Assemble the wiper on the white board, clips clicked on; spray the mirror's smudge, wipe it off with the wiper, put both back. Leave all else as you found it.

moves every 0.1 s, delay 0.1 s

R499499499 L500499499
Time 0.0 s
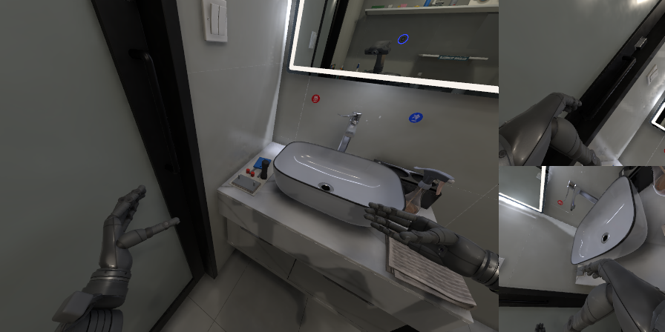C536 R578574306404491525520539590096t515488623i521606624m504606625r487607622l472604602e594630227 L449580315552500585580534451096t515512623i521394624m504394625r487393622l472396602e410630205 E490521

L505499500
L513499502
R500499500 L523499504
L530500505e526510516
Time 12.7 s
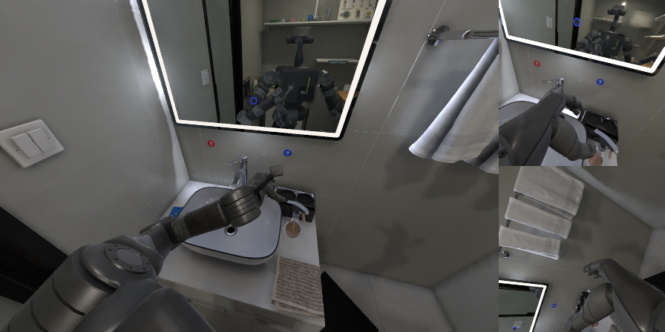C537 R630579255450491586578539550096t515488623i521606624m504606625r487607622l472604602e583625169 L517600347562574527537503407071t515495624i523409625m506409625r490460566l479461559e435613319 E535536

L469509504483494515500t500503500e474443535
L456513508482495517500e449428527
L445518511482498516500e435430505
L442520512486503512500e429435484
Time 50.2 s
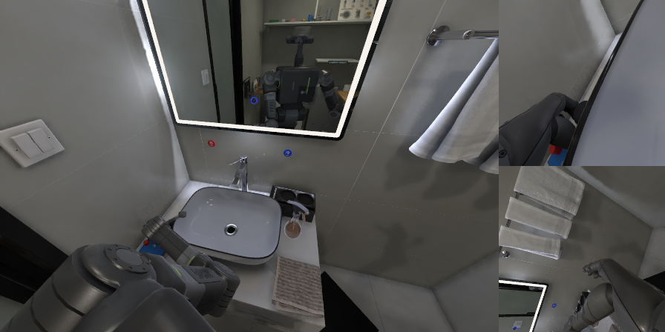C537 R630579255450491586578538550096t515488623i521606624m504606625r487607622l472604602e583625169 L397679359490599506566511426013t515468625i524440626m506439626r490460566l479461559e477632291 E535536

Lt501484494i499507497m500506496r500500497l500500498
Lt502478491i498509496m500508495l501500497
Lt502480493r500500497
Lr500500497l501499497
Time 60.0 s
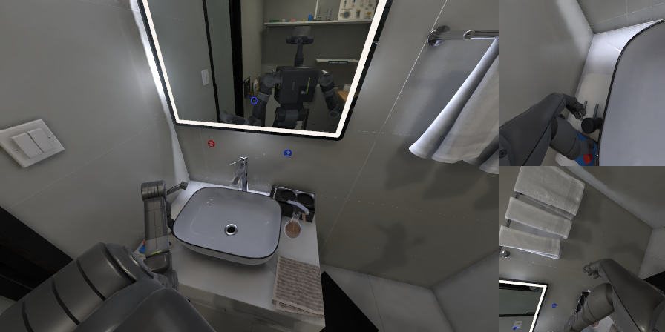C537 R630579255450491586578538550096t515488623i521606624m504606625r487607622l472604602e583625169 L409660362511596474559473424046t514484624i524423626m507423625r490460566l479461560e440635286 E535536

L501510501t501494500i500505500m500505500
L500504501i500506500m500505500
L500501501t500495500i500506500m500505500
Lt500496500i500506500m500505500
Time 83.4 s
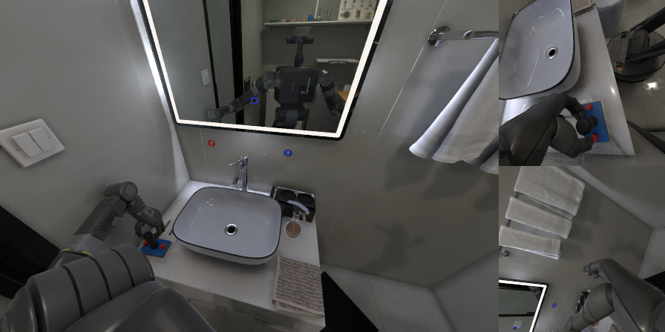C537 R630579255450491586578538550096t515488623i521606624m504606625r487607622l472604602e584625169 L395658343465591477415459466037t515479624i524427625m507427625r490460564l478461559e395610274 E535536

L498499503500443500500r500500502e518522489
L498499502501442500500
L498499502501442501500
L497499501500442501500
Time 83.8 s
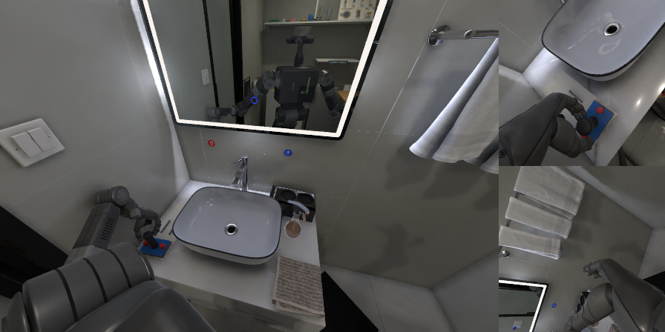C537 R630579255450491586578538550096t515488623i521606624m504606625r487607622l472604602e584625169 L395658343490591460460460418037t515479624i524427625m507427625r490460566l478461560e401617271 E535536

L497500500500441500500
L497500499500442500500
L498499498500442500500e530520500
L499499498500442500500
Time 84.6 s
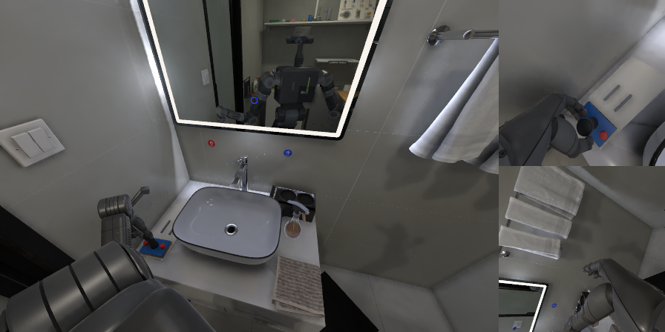C537 R630579255450491586578538550096t515488623i521606624m504606625r487607622l472604602e584625169 L394658343541591499589460480037t515479624i524427625m507427625r490460566l478461560e428634273 E535536

L502500498499455500500
L502499499499468500500i500505500m500504500
L501499500500485500500t500501500i499500500m500505500
L501501500t501492498i499504499m500503499l501500499
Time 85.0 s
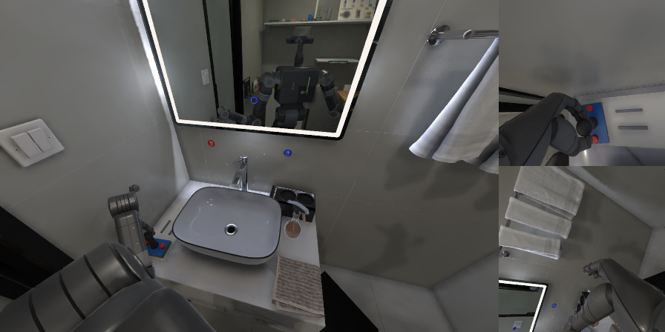C537 R630579255450491586578538550096t515488623i521606624m504606625r487607622l472604602e584625169 L394658343537591518588460524032t515477625i524431626m507430625r490460566l478461560e436635278 E535536

L501503501t502483496i499508498m499506498r500500497l501500497
L501504501499508500500t502482496
L501503502499523500500t502482495m499506498r500500497l501500497
L500503503499538500500t502480495i499508498m500507498r500500497l501500498
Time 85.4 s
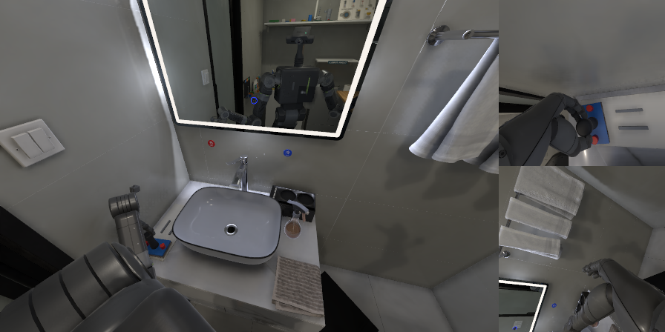C537 R630579255450491586578538550096t515488623i521606624m504606625r487607622l472604602e583625169 L394658343539591513591460511029t515476624i524432625m506432625r490460563l479461557e434635277 E535536

L500503504499550500500t501478494i499510498l500500498e468491480
L501503505499556500500i499510497m500508497r500500497l500500498
L502503504499559499500l500500498
L503503504499559499500t501477493r500499497l500499498
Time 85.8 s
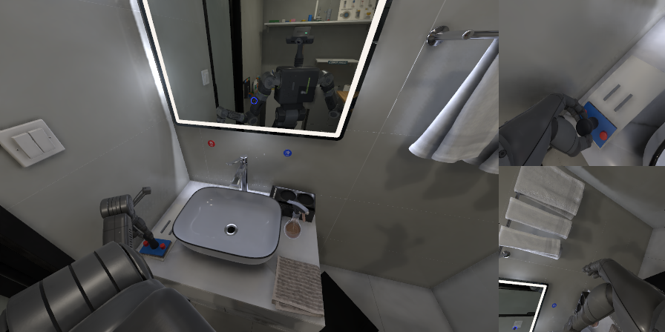C537 R630579255450491586578538550096t515488623i521606624m504606625r487607622l472604602e583625170 L394659344538592486579460453028t515475624i524432625m506432624r490460560l479461554e424632271 E535536

L503502503500559499500
L504502502500559499500
L504503501499559500500r500499499l500499498
L504503500499558500500
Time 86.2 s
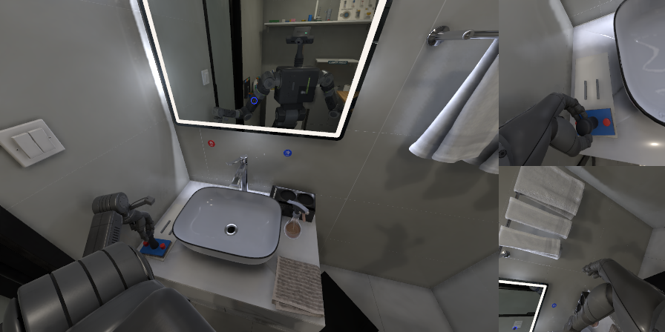C537 R630579255450491586578538550096t515488623i521606624m504606625r487607622l472604602e584625169 L395659344510591460509460409028t516475624i524432625m506432624r490459558l478459552e408623268 E535536

L504502500499559499500
L504502499499559499500t501478494r500499499
L504503498499559500500
L503503497499558500500e484482509
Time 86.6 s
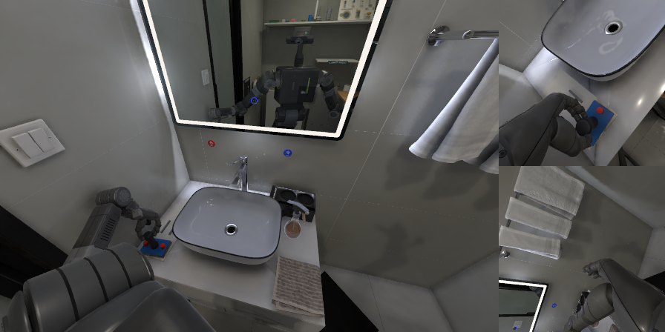C537 R630579255450491586578538550096t515488623i521606624m504606625r487607622l472604602e584625169 L395659344477591465438459433028t516475624i524432625m506432624r490458556l478459551e398614272 E535536

L502502496499559500500r499499499l500499500
L501502496499555500500
L501503497499546499500
L500502498499533499500t500489497i499505499m500504499
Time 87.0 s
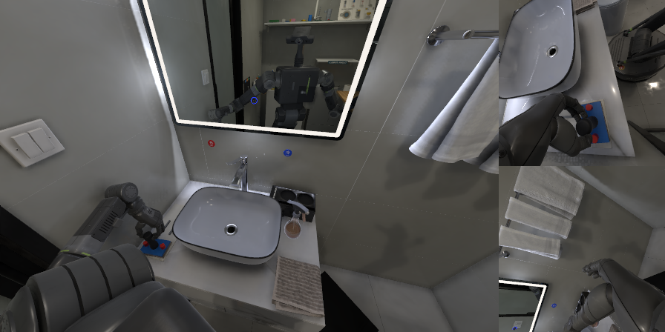C537 R630579255450491586578538550096t515488623i521606624m504606625r487607622l472604602e584625169 L395659343460591491409459495028t515475624i524432625m506432624r490457556l478458551e392607275 E535536

L500501499499516500500t499500500i500500501m500500501r501500500l500501500
Lt500501500i500499500m500499500
Lt500501500i500499500m500499500
Lt500501500i500498500m500498500
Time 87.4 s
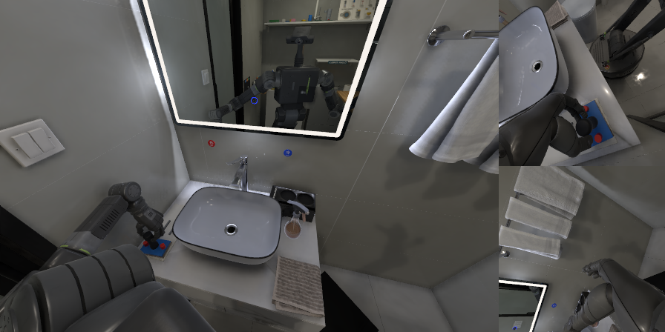C537 R630579255450491586578538550096t515488623i521606624m504606625r487607622l472604602e584625169 L395659343459591496409459508032t515477624i524431625m506431625r490457556l478459551e392605275 E535536

Lt500502500i500498500m500498500
hold
Lt500502500r500501501l501500501
Li500499500m500499500r500502504l501500503
Ll501501503
L501498501i500499500r499501507l501502505
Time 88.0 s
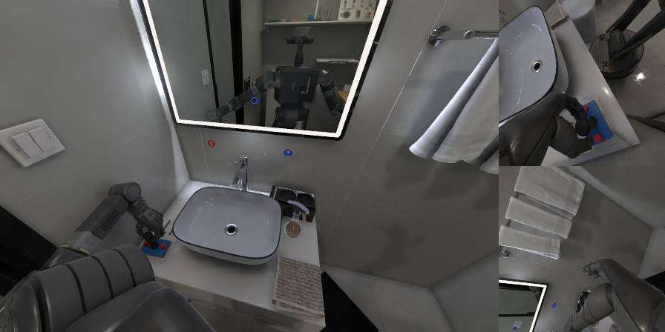C537 R630579255450491586578538550096t515488623i521606624m504606625r487607622l472604602e584625169 L395659343459591496409459508037t515480624i524428625m506428625r491459558l478459553e392605275 E535536

L500497502500493500500m500499500l500501503
L500497502500480500500l500500503
L500498503500465500500r500500502l500500502
L499498503500452500500r500500502
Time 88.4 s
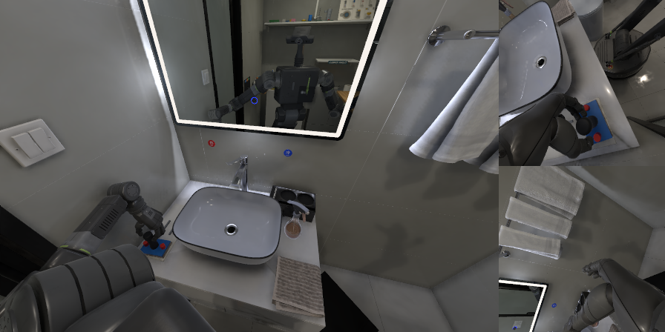C537 R630579255450491586578538550096t515488623i521606624m504606625r487607622l472604602e584625169 L395658343461591488409459490038t515480624i524427625m506427625r490460564l478460557e393608275 E535536

L498499503500445500500l500500502
L498499503500443500500e518521489
L498499503500442501500
L498499502500442501500l501501501
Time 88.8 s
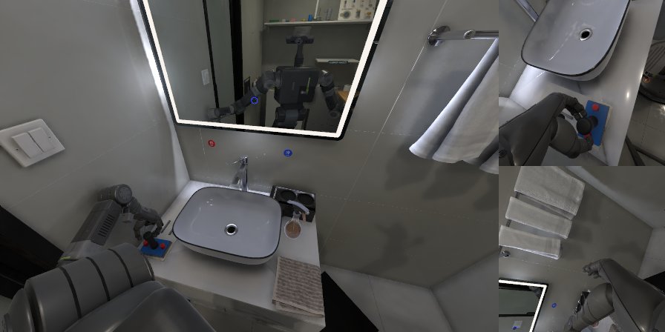C537 R630579255450491586578538550096t515488623i521606624m504606625r487607622l472604602e584625169 L395658343482591463444459428038t515480624i524427625m506427625r490460566l478460559e400616271 E535536

L497499500500443501500
L497499500501442500500
L498499499501442500500
L498500498500442500500e529521499
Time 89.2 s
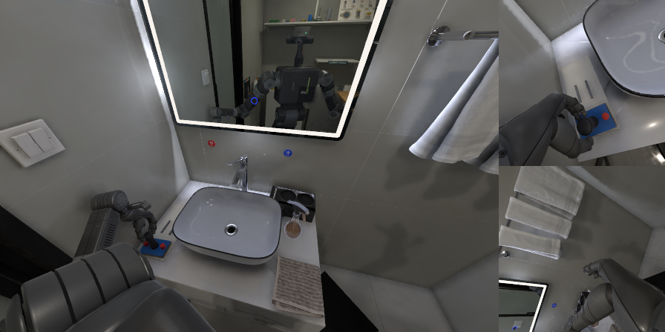C537 R630579255450491586578538550096t515488623i521606624m504606625r487607622l472604602e584625169 L394658343511591461507460409038t515480624i524427625m506427625r490460566l479461560e407622268 E535536

L498500498499442501500
L499499498499442501500
L500499498500442500500
L500499497500443500500
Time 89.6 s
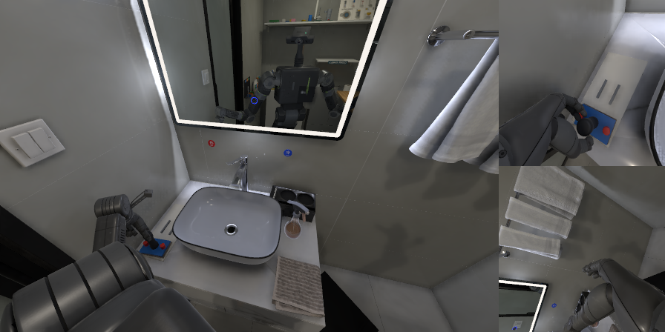C537 R630579255450491586578538550096t515488623i521606624m504606625r487607622l472604602e584625169 L394658343539591487579460454038t515480624i524427625m506427625r490460566l479461560e423632270 E535536

L501500497499447500500t500495500i500504500m500504500
L502500498499454500500
L502500499500469500500i500504500
L501499500500486500500t500501500m500504500
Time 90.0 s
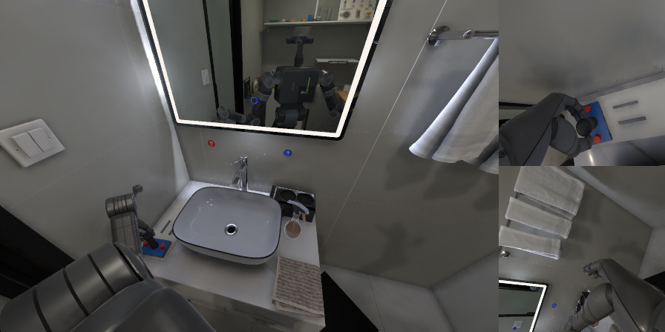C537 R630579255450491586578538550096t515488623i521606624m504606625r487607622l472604602e584625169 L394658343539591513591459512033t515477624i524430625m506430625r490460566l479461560e433635276 E535536

Lt501487497i499506499m500506499r500500499l500500499
L501499501499500500500t503472491i498512497m500512496r500500497l500500497
L501503501t505461484i497517494m499516493l501500497
L502508500m499517493r500500497
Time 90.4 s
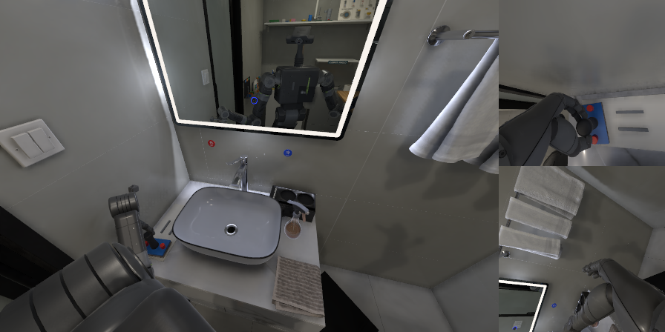C537 R630579255450491586578538550096t515488623i521606624m504606625r487607622l472604602e584625169 L394658343537591518588460524028t515475624i524432625m506431625r490460564l479461558e435635277 E535536

L502510499t505462484i497518494m499518493r500500497l501499497
Li498517495
L501509499m500517494r500500497l500500498
Lm500516494r500499497l500500498
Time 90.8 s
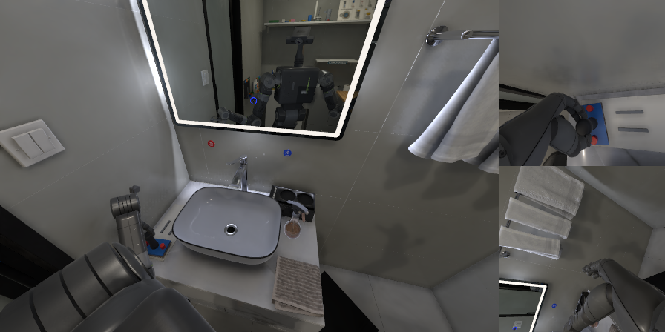C537 R630579255450491586578538550096t515488623i521606624m504606625r487607622l472604602e583625170 L394659343536592519589461523027t515475624i524434624m506433624r490460561l479460555e435636277 E535536

hold
L501508500499507499500
L501508501499520499500r500499498l500499498
L501508502499534499500
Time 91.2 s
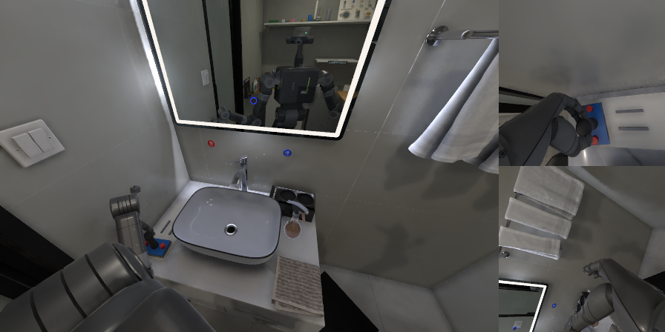C537 R630579255450491586578539550096t515488623i521606624m504606625r487607622l472604602e583625170 L394659343537592514591461512027t516475624i524434624m506433624r490459558l479460553e433635276 E535536

L501508503498546499500
L501509503498552499500t503461484i497516495r500499499l500499499e468489480
L502509503498554498500
L503508502498553498500
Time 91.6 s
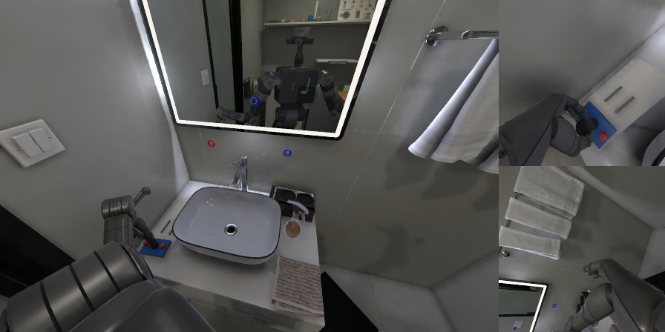C537 R630579255450491586578538550096t515488623i521606624m504606625r487607622l472604602e583625170 L394659344537592486578461451027t516475624i524434624m506433624r490458556l478459551e420631270 E535536

L503508501498553499500
L504509501499553499500
L504509500499554499500
L504508499498554499500
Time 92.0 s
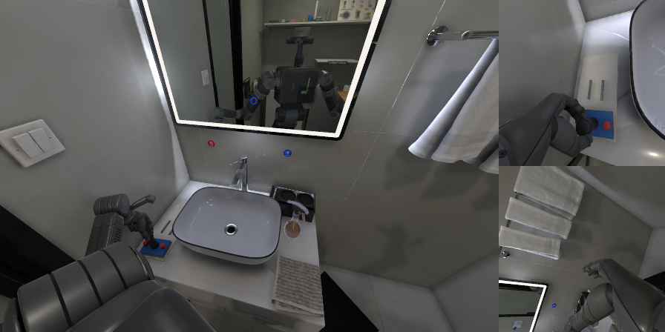C537 R630579255450491586578538550096t515488623i521606624m504606625r487607622l472604602e583625170 L394659344516592464522461411027t516475624i524434624m506433624r490458556l478459551e408624268 E535536

L504509498498553500500
L503509498498553500500
L503509497498553500500
L502508496497554500500
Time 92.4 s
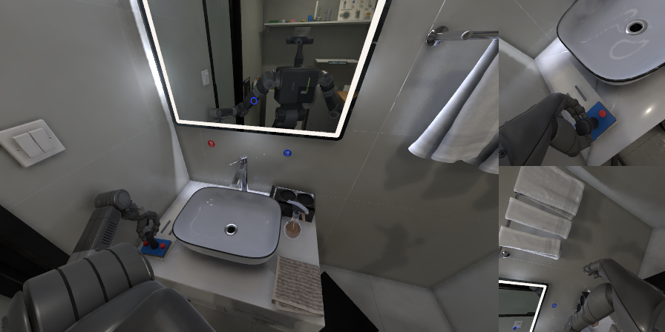C537 R630579255450491586578538550096t515488623i521606624m504606625r487607622l472604602e583625170 L395659344489592462463460416027t516475624i524434624m506433624r490458556l478459551e401618269 E535536

L502508496497554500500
L501509496498548500500
L500508496498539500500e493491506
L499508497498532500500
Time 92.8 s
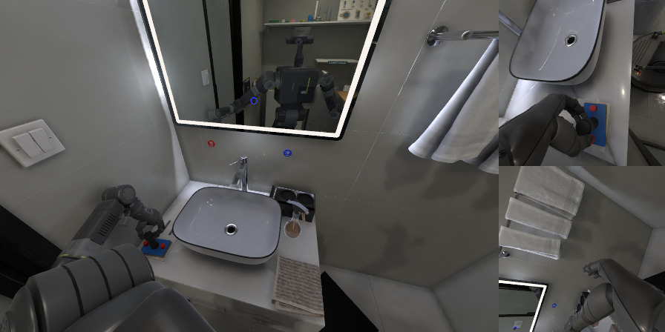C537 R630579255450491586578538550096t515488623i521606624m504606625r487607622l472604602e583625170 L395659344465591480415459467027t515475624i524434624m506433624r490458556l478459551e394609274 E535536

L499508497498529500500
L499508497499527501500
L499508497499524501500
L498508498498517501500t500479494i499509498m500508497
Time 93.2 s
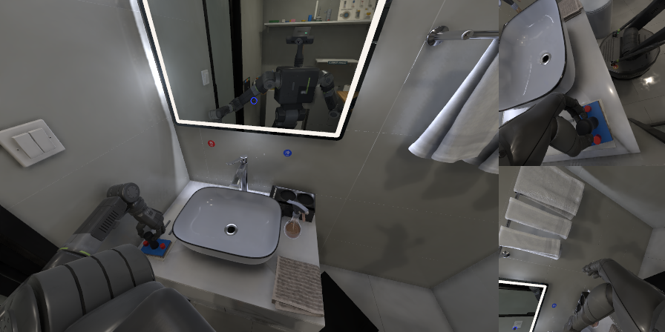C537 R630579255450491586578538550096t515488623i521606624m504606625r487607622l472604602e583625170 L396659344459591494409459500027t518476624i523434624m505434624r490458556l478459551e391606275 E535536

L498507499498509500500t498500500i500501500m500499500
Lt497501500i500499500m500498500
Lt498501500i500498500m500497501
L500501500t499501500i500498500m500497501
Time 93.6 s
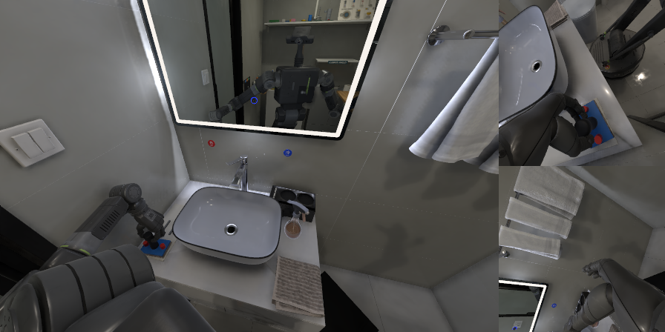C537 R630579255450491586578538550096t515488623i521606624m504606625r487607622l472604602e584625169 L395661343459591496409460508030t517478624i523432625m505432624r490458556l478459551e392605275 E535536

Lt500502500i500497500m500497500
Lt499505500i500497500m500496500r500501501l500501501
Lt499503500m501497501r500503503l501502503
Lt499501500i500498501r500501506l501502505
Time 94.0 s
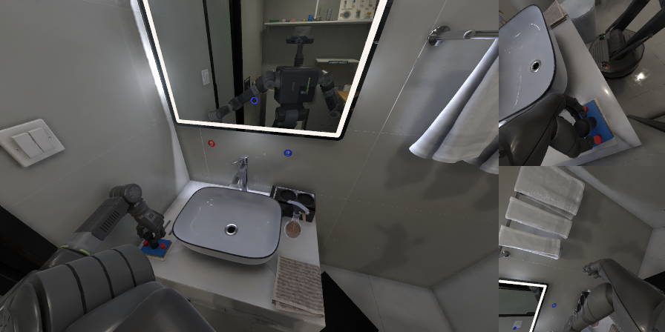C537 R630579255450491586578538550096t515488623i521606624m504606625r487607622l472604602e584625169 L395661343459591496409459508037t517481624i524429625m505429624r490459557l478459551e391605275 E535536

L501498501t499499500i500498501m501499501r500501505
L500495501
L500493501500493499500t499499500r500500502l500500502
L499493502501480497500r500500502
